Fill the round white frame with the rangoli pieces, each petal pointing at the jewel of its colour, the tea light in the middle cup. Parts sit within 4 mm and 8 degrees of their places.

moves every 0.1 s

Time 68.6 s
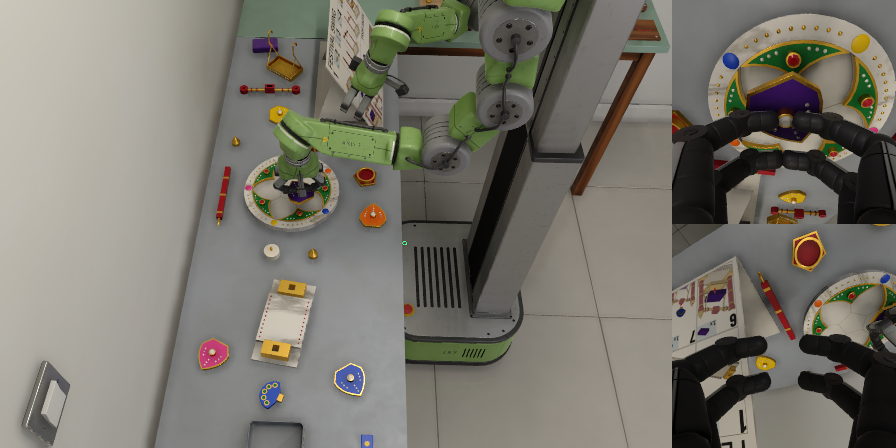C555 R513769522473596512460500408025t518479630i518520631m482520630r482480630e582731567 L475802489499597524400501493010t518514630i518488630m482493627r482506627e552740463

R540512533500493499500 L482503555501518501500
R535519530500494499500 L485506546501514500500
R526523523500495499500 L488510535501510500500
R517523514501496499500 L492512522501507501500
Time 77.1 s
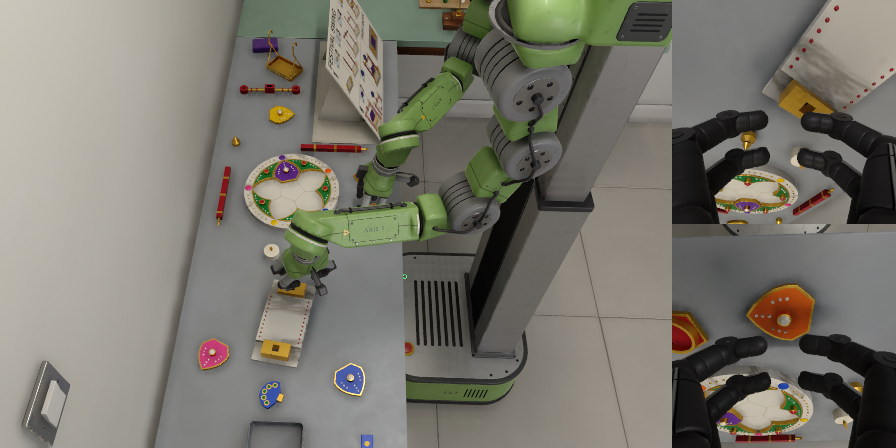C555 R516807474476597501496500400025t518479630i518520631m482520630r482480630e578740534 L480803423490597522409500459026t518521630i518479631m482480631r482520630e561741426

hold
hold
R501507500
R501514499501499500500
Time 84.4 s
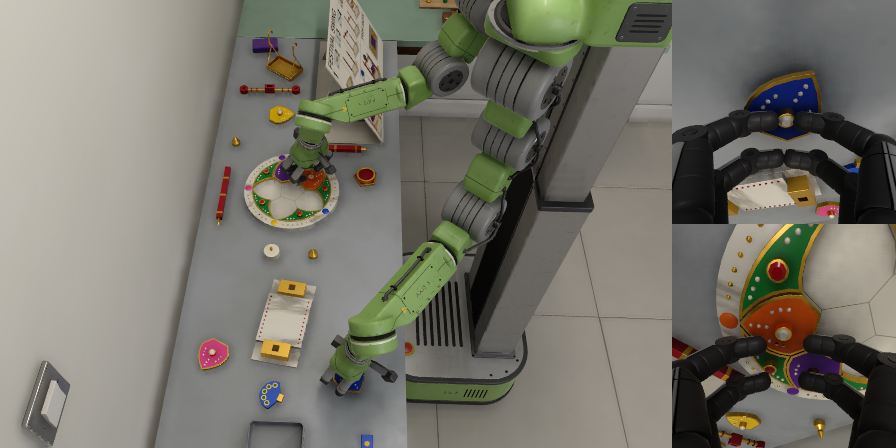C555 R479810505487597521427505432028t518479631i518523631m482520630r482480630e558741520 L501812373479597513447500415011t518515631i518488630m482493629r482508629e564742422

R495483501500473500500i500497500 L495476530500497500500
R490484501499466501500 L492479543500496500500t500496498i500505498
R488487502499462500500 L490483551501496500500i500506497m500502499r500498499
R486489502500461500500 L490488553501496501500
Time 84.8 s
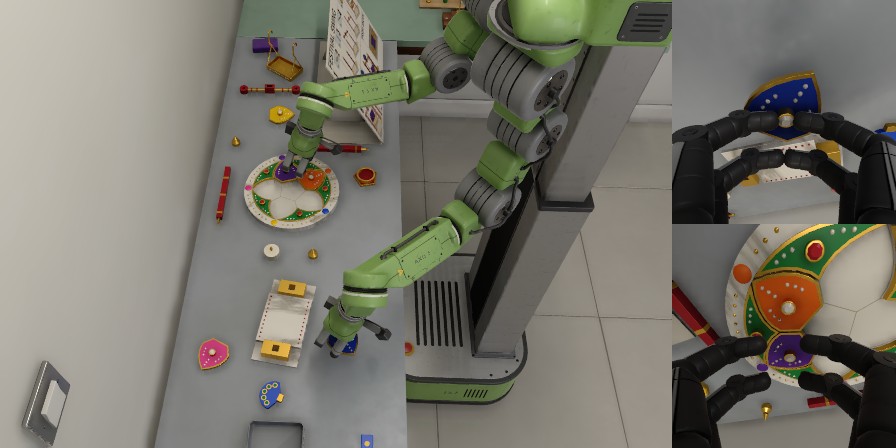C555 R474804505479597511469504405026t518479631i518521631m482520630r482480630e561740522 L497804391479597511452500412011t518514631i518488630m482494629r482508629e571741430

R486491501500460501500 L489492554501496501500t500495497i500507496m500503498r500497498
R486492502499460501500 L489494554501495500500i500508496m500504498r500496498
R487493503499461500500 L489496554501495500500t500494497i500509496
R487493504500461500500 L489498555501495501500t500493497i500510496m500505498r500495498
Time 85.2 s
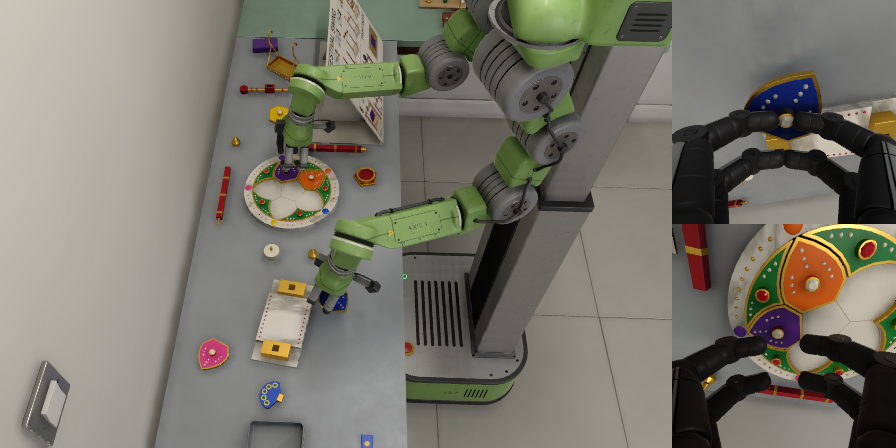C555 R468801506476597497526503404026t518479631i518521631m482520630r482480630e559739523 L492802414478597509459499409010t518514630i518488631m482494628r482507628e579739431

R487494505500460500500 L489499555501494501500
R487494506499460500500 L489499555501494501500
R488495508499460500500 L489500555501494501500
R490495510500461500500 L489500555502495500500
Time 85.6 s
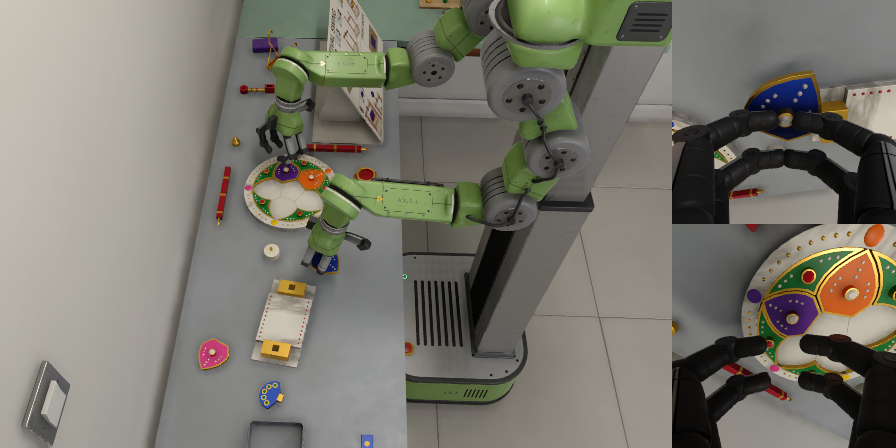C555 R462799508483597483575502434026t518479631i518521631m482520630r482480630e552737524 L487801437476597507467499406010t518513631i518488631m482494629r482507628e580739427

R493496512500461500500 L488500555502495500500
R495497514500460500500 L488499556501495500500
R498498516500460500500 L489499556501495501500
R500498516500460500500 L489500555501495501500e472503510
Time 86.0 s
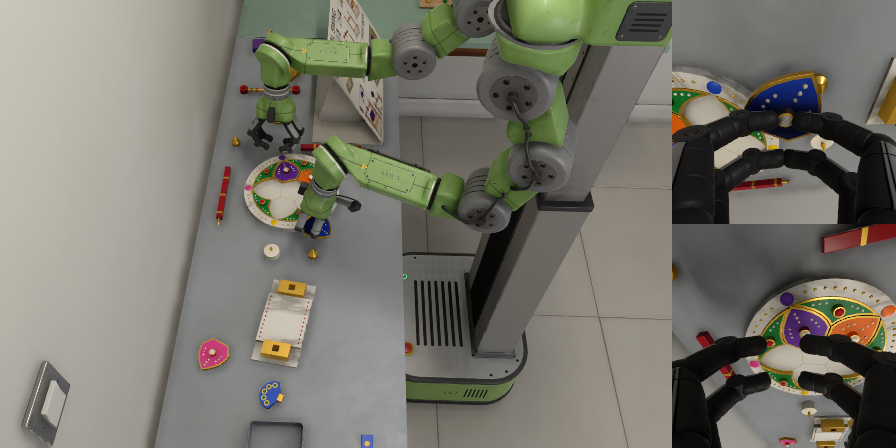C555 R461798514495597476599502486026t518479631i518521631m482520630r482480630e542734526 L482801460475597506474499403010t518513631i518488631m482494629r482507628e570739426

R502499516500460500500e478486506 L489501554501496500500e470504515
R504500516500460499500 L489503553501496500500
R505501516500461499500 L491507547501497500500
R506504516501461500500 L493511537501498500500
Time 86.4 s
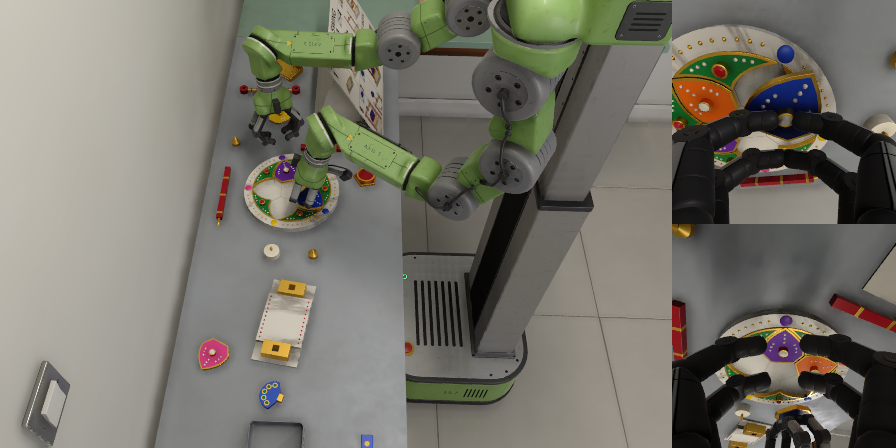C555 R462799521510597477591501542026t518479631i518521631m482520630r482480630e534729529 L478804481475597505479499402010t518513631i518488631m482494629r482507628e558740433

R506505515501463500500 L496512524501499500500
R506507513501467500500 L499512511501499500500
R505507509500474500500 L501508502
R504507505500482500500 L501503499t500495498i500509496m500503499r500497499
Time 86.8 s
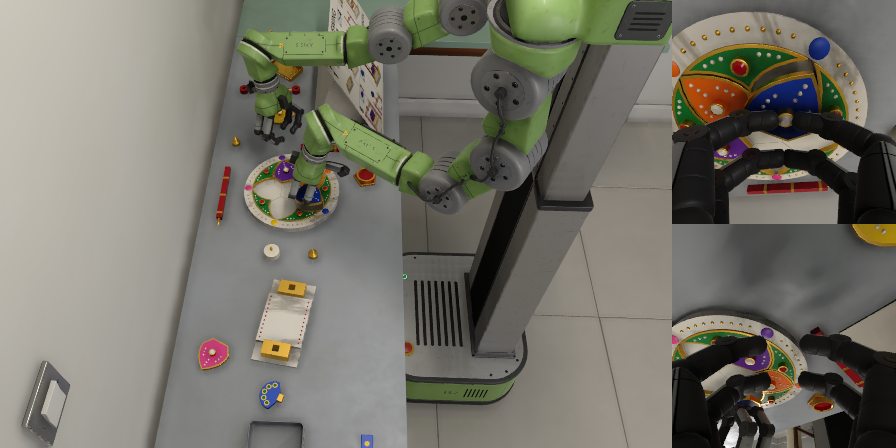C555 R465802526519597484564500577026t518479631i518521631m482520630r482480630e529726529 L477808485475597505481500402010t518513631i518488631m482494629r482507628e554740437

R502504502501490500500 Lt500497499i500506497m500501500r500499500
Lm500500501r500500501
Li500505497
hold
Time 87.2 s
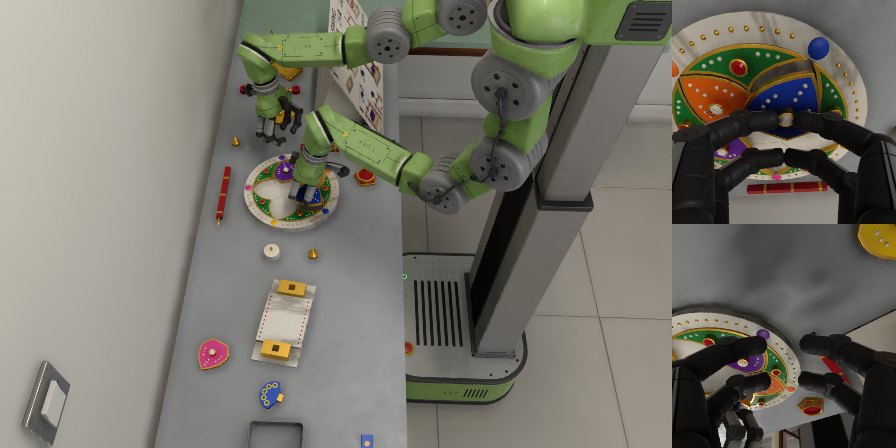C555 R465803527520597486560500580026t518479631i518521631m482520630r482480630e528725529 L477808485475597505481500402010t518514631i518488631m482494630r482508630e554740437

hold
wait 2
R500499499 L501500499
R500499498
hold
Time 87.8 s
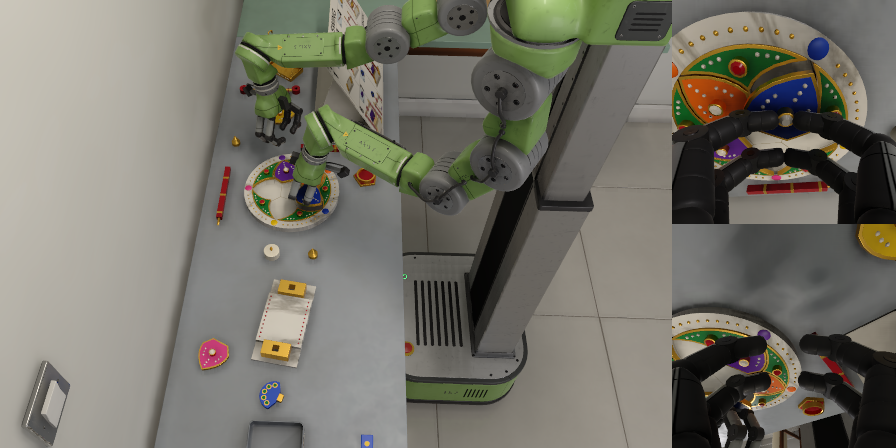C555 R464803526520597486560500580026t518479631i518521631m482520630r482480630e528725529 L477809485475597505481500402010t518514631i518488631m482494630r482508630e554740437

hold
hold
L501503500497500501500
L501506500494500501500
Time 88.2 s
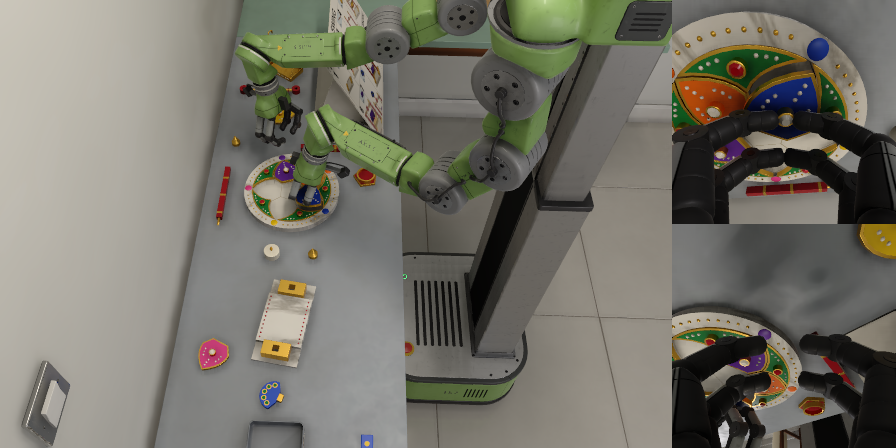C555 R464803526520597486560500580026t518479631i518521631m482520630r482480630e528725529 L477810485474597502481497402010t518514631i518488631m482494630r482508630e554740437

R501499500 L501506500495500501500
L501505500
L501505500
L501504499
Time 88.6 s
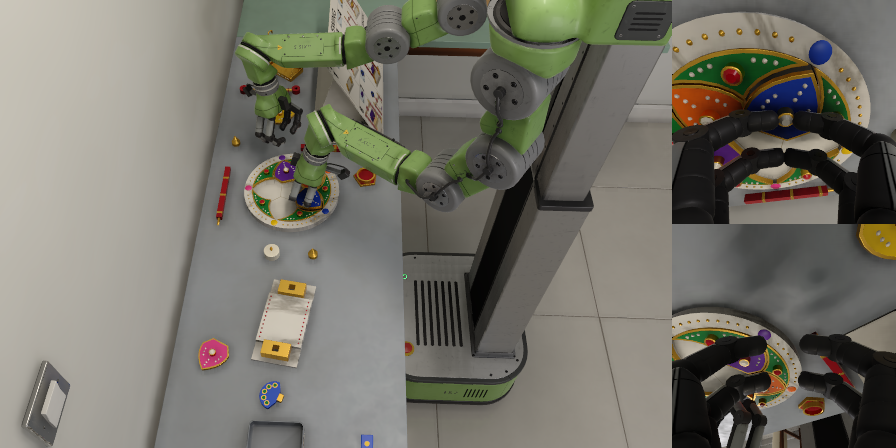C555 R464803526520597486560500580026t518479631i518521631m482520630r482480630e528725529 L477812485474597499481494402010t518514631i518488631m482494630r482508630e553740438

L502504498
L502503498
L502503499
L501502499t500497498i500504498
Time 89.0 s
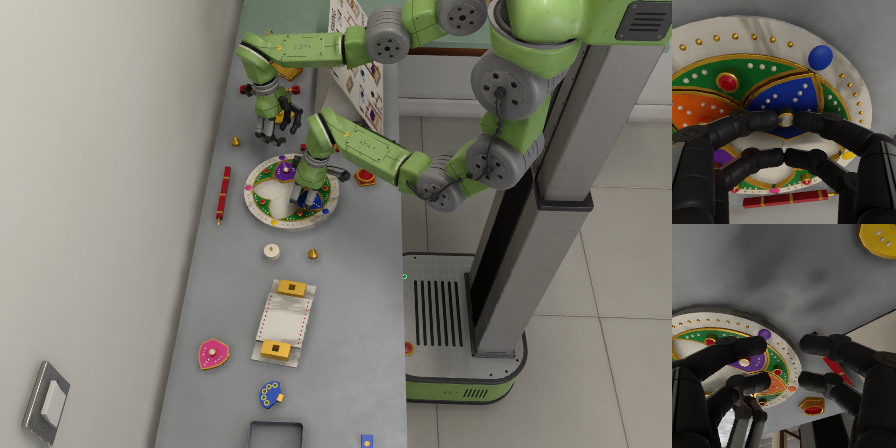C555 R464803526520597486560500580026t518479631i518521631m482520630r482480630e528725529 L477814485474597499481494402010t518514631i518488631m482494630r482508630e553740438

L501502500t500499500i500501500
L501501500t500501500i500499500m500499500r500501500
Lt500502500i500499500m500498500r500502500
Lt500502500i500498500m500497500r500503500
Lt500502500i500497500m500497500r500503500
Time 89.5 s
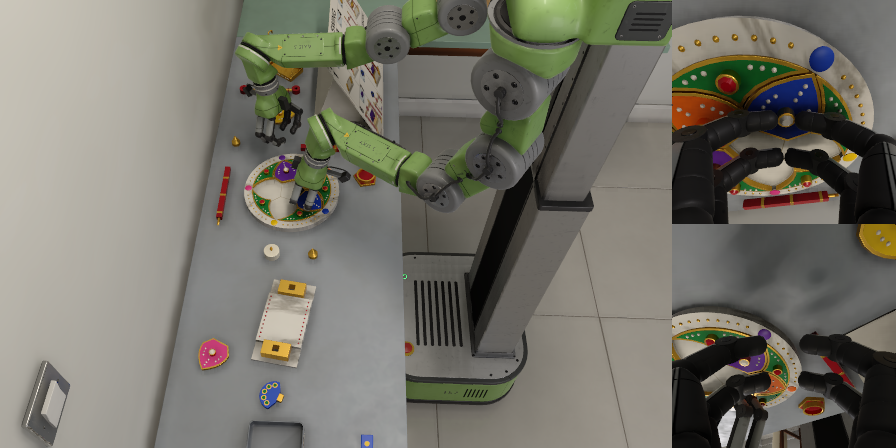C555 R464803526520597486560500580026t518479631i518521631m482520630r482480630e528725529 L477814485474597500481494402014t518516632i518487631m482492630r482509630e553740438

Lt500505499i500494500m500493500r500507500
Lt500506500i500490500m500489501r500510501
Lt500504499i500490499
Lt500500499i500492499
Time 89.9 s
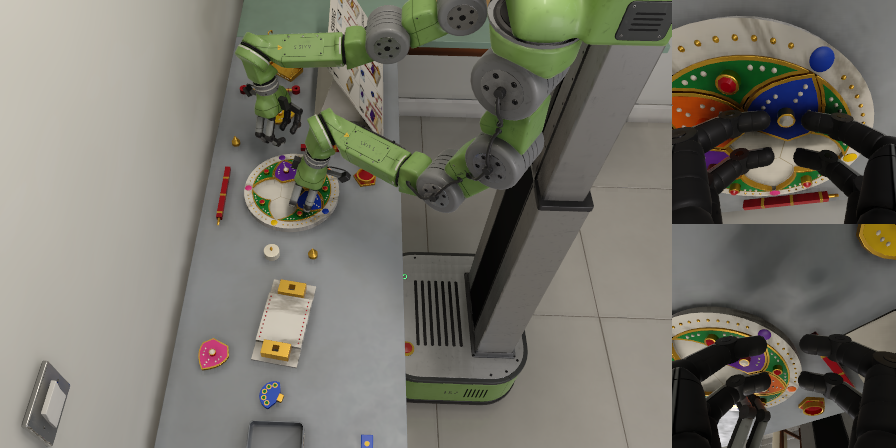C555 R464803526520597486560500580026t518479631i518521631m482520630r482480630e528725529 L477814485474597500481494402027t518522631i518479630m482483631r482518631e553740438

Li500495500m500497500
R501498501 L501497499t500499500i500500501
R501495505 L500490499i500503501
R501492514500498501500 L498483495500499500500i500504501
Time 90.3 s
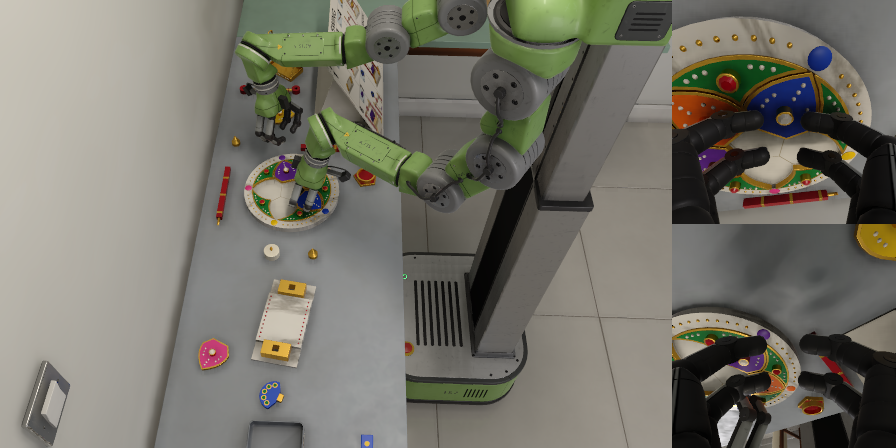C555 R464802527520597486560500580026t518479631i518521631m482520630r482480630e528725529 L477813485474597500481494402029t518521631i518476631m482480631r482520631e554740438

R501492526500496501500 L495478486500497500500i500503500
R501494537500495500500 L489477475500496501500
R500498543500493500500 L483480463500494501500
R500502545500493500500 L479484456501493502500
